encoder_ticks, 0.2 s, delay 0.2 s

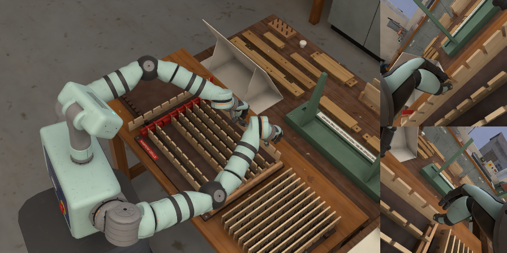R joints 79 18 -33 48 59 -83 47, 709 -70 114, 0 0 -100, 99 17 0, 20, tips 12 23 104, 18 55 105, 3 55 105. L joints 105 32 -109 63 -118 59 -120, 679 98 88, 0 0 -100, -98 -19 0, 2, tips 13 -32 104, 18 -46 106, 4 -46 105. Torso joints 249. Base. Camera -51 -904 1585, 28 55 -78, 89 -46 0
2949,2248,1674,2590,2722,1106,2588,20,12,23,104,18,55,105,3,55,105,3246,2410,809,2766,703,2725,688,2,13,-32,104,18,-46,106,4,-46,105,249,0,0,2048

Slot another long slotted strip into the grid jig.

2949,2246,1673,2592,2721,1105,2591,20,12,22,104,18,55,105,3,55,105,3246,2412,809,2771,702,2725,690,0,15,-43,100,17,-39,103,4,-43,103,249,0,0,2048
